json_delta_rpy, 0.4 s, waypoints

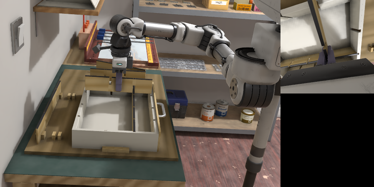R 644 -203 101, 0 0 -100, 6 -100 0, 5. Base. Camera 555 953 602, 1 -91 -41, -100 -4 7

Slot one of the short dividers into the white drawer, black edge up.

{"arm": {"position": {"x": -1.6, "y": -2.1, "z": -11.2}, "rotation": {"roll": -0.1, "pitch": 0.0, "yaw": 0.0}, "grip": 0.00}}
